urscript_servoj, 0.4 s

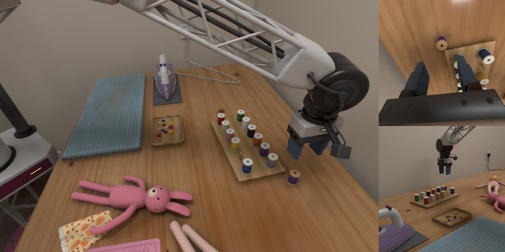R joints -29 44 12 61 0 63 71, 1000 541 139, 0 0 -100, -67 -74 0, 52. Camera 1018 73 539, -50 59 -63, 79 61 -6
servoj([-0.5041, 0.7670, 0.2032, 1.0718, -0.0010, 1.0985, 1.2396])
rq_move(115)

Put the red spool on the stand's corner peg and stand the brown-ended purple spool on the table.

halt
